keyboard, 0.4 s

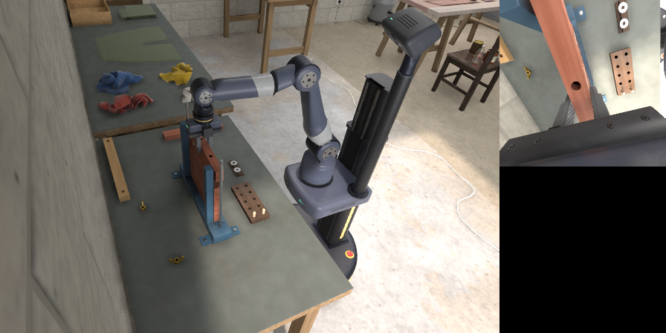R -108 756 932, 0 100 0, 91 0 42, 28. Base. Camera 1789, 5 67 75, 100 -7 0

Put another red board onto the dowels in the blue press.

> a4 f6 s3 q1 x28
